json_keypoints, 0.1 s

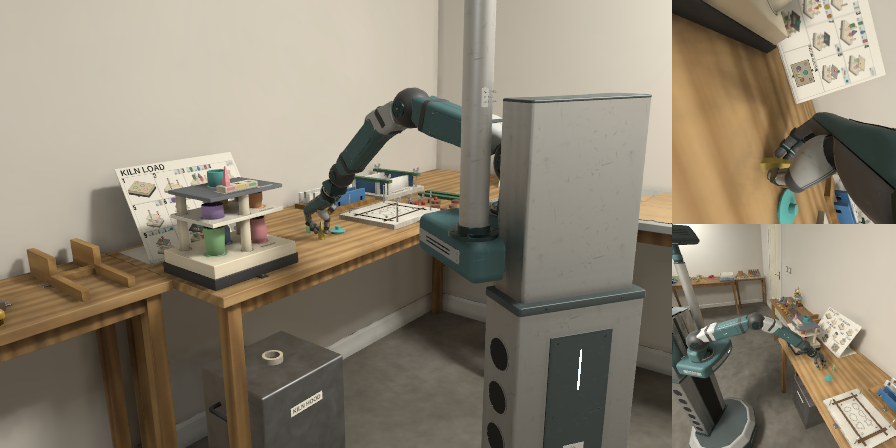R 768 260 834, 30 -26 -92, 67 75 0, 16, tips 16 31 124, 21 63 125, 4 62 125. Base. Camera -989 683 1326, 93 -25 -25, -27 -96 -3
{"arm": {"points": [732.9, 291.0, 944.0, 756.3, 246.1, 833.7, 780.4, 273.1, 833.7], "thumb": [15.6, 31.1, 124.3], "index": [20.8, 63.0, 125.3], "middle": [4.2, 61.6, 125.2]}, "base": [0.0, 0.0, 0.000]}

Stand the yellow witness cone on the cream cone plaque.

{"arm": {"points": [732.9, 291.0, 943.9, 758.7, 248.8, 833.7, 777.9, 270.3, 833.7], "thumb": [15.5, 34.6, 124.3], "index": [20.8, 58.1, 125.3], "middle": [4.3, 56.6, 125.2]}, "base": [-0.1, 0.0, 0.000]}
